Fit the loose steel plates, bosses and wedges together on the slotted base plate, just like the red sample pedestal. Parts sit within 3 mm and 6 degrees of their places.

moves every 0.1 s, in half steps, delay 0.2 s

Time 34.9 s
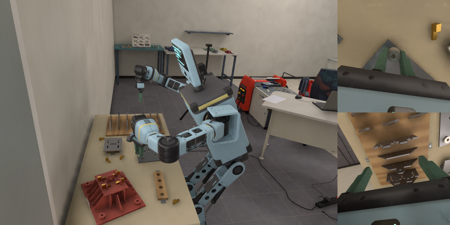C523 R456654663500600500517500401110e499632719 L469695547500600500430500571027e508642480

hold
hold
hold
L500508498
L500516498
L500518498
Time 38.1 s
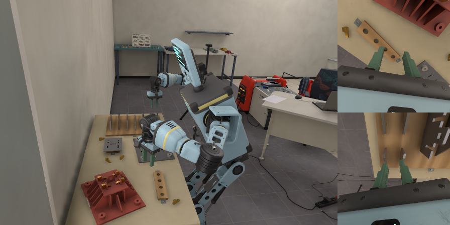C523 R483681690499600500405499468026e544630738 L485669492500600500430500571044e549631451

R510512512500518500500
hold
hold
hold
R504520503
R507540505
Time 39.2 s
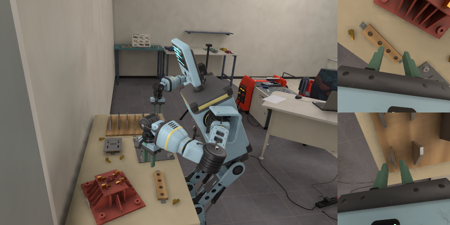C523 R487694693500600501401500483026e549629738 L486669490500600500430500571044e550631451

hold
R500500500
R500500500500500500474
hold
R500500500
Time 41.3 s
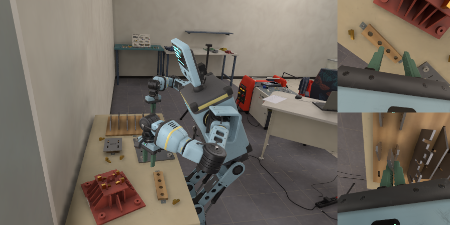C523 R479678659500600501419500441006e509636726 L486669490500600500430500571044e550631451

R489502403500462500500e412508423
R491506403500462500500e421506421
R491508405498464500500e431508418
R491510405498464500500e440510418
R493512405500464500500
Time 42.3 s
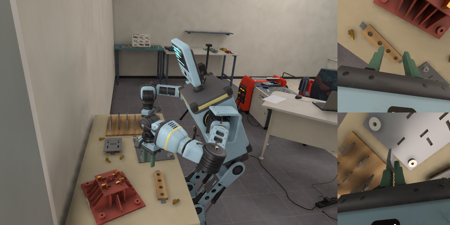C523 R475682609500600501474501404006e475639685 L486669490500600500430500571044e550631451

R491518405498464500500
R491518405498464500500
R492518409498466500500
R493516426498470502500
R496518446500476502500
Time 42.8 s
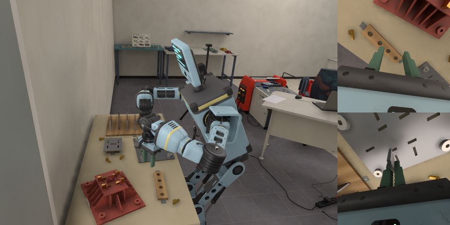C523 R472687582501600501508501400006e469640659 L486669490500600500430500571044e550631451

R496528467500486500500
R497536481
R499526494
R498508498
hold
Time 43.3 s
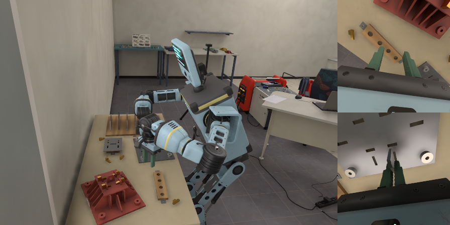C523 R471695569500600501526501403006e470643645 L486669490500600500430500571044e550631451

hold
R498506498
R496512497498500502500
R498514498
R500512500
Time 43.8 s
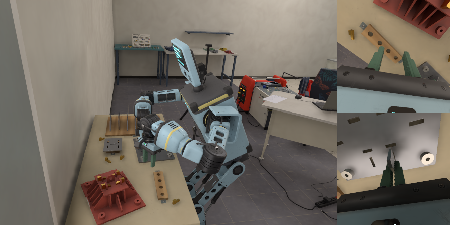C523 R471697568500600500526500403006e470644645 L486669490500600500430500571044e550631451

R500512500
R498510500
R498506500
R500502500
hold
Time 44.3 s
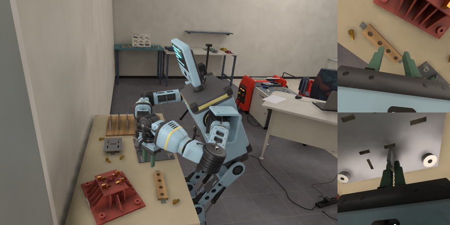C523 R471700568500600499526499403006e470646645 L486669490500600500430500571044e550631451

hold
R500504500500502500514
hold
R500502500500500502500
hold
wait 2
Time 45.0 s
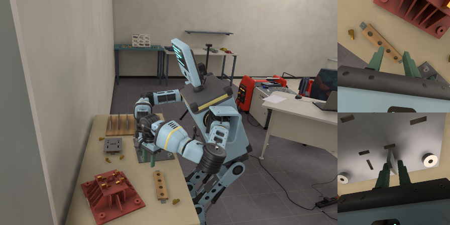C523 R471700568499600499525500403020e470646645 L486669490500600500430500571044e550631451

R500468500
R502438502
R504430513500508500500
R507444530500518498500
R510464557500536498500
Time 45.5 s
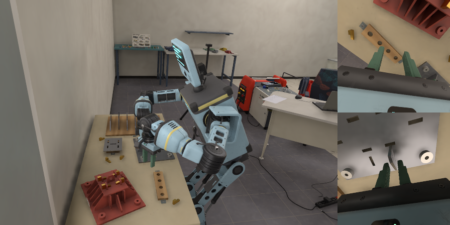C523 R471693568499600499525499403020e470642646 L486669490500600500430500571044e550631451

R512484579500554500506
R514496590500562500500
R515500594500562498500
R517500595500564498500
R517500595500564498500
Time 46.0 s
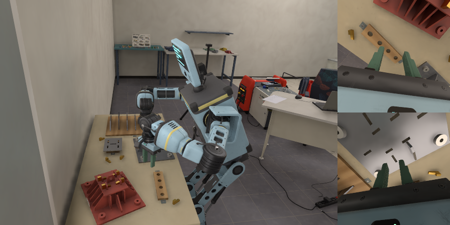C523 R473685585499600499487499401026e469639661 L486669491500600500430500571044e550631451

R517500595500564498500
R515500596502562498500
R515498596502562498500
R515498594500564498500e550492596
R518500593500564500500
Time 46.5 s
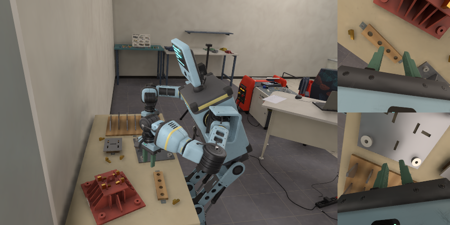C523 R478685611499600500433499426026e476641688 L486669490500600500430500571044e550631451

R516500590500560500500
R513500575500550498500
R510500557500538498500
R504500531500520500500
R500500510500506500500
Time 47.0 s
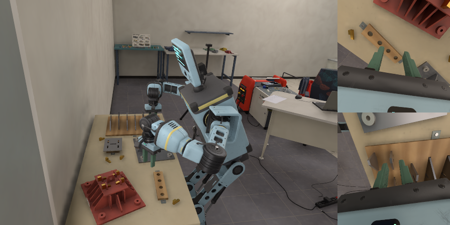C523 R482684636500600499403500474026e491639712 L486669491500600500430500571044e550631451

R500500500
hold
R500504500
R498520500502500500500
R496538499
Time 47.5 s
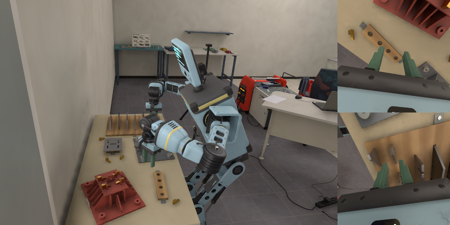C523 R483684640500600499401500483026e495639715 L486669490500600500430500571044e550631451

R498550500502500500500
R500552500
R500544500
R498530500
R500516500
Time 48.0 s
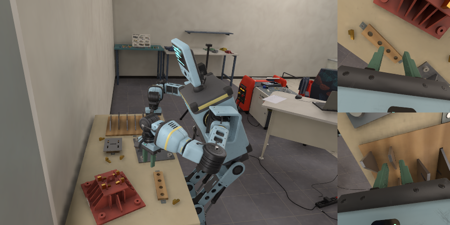C523 R482696639500600501401500483026e496645715 L486669490500600500430500571044e550631451

hold
hold
R500500500500500500474
hold
hold
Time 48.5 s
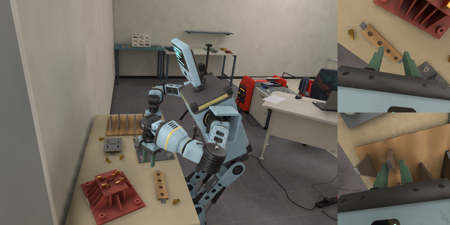C523 R482699639500600501401500483026e496646715 L486669490500600500430500571044e550631451

hold
hold
hold
R500478500e496486497
R500460498e494476499
R504460489500504500500
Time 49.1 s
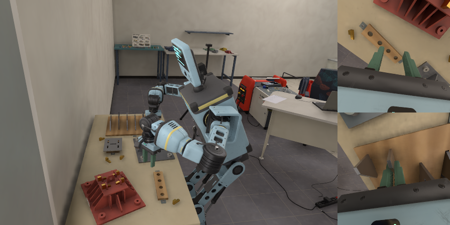C523 R482699639500600501401500483006e496646715 L486669490500600500430500571044e550631451

R509470475500510500500
R513484460500526500500
R519492442500542500500
R525498427500552500500
R529500418500558500500
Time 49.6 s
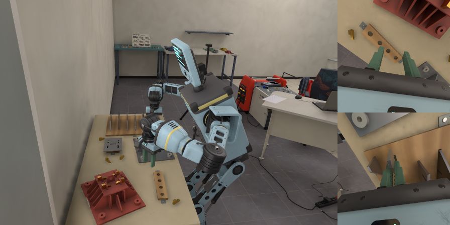C523 R484691634500600501400500493006e491642711 L486669491500600500430500571044e550631451

R530500414500560500500e446506407
R530500414500560500500
R530500414498560500500
R530500414498560500500
R530498414500560500500
